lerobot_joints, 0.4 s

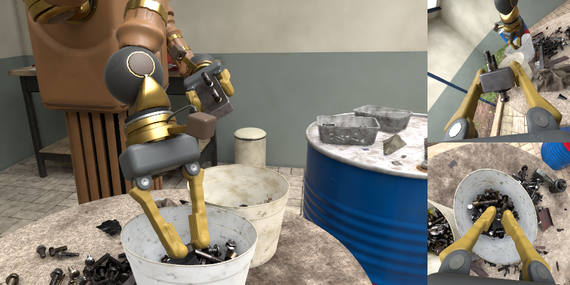R joints 114 14 -43 96 117 -27 86, 453 -604 95, 39 -33 -86, -65 -76 0, 13. L joints 36 -10 114 88 19 26 -18, 407 -309 204, 36 -93 -10, -84 -28 -48, 45. Torso joints 519. Camera 586 -950 341, -26 91 -32, 97 26 -3
{"right_j1.pos": 114.0, "right_j2.pos": 14.3, "right_j3.pos": -42.7, "right_j4.pos": 96.2, "right_j5.pos": 116.9, "right_j6.pos": -27.0, "right_j7.pos": 86.2, "right_grip.pos": 13, "left_j1.pos": 36.5, "left_j2.pos": -9.7, "left_j3.pos": 114.4, "left_j4.pos": 87.9, "left_j5.pos": 18.6, "left_j6.pos": 26.0, "left_j7.pos": -17.7, "left_grip.pos": 45, "t1.pos": 519.3}

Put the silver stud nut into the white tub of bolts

{"right_j1.pos": 113.1, "right_j2.pos": 14.3, "right_j3.pos": -42.5, "right_j4.pos": 96.0, "right_j5.pos": 118.2, "right_j6.pos": -27.3, "right_j7.pos": 85.5, "right_grip.pos": 8, "left_j1.pos": 36.5, "left_j2.pos": -9.7, "left_j3.pos": 114.4, "left_j4.pos": 88.2, "left_j5.pos": 18.6, "left_j6.pos": 26.1, "left_j7.pos": -17.7, "left_grip.pos": 33, "t1.pos": 519.5}
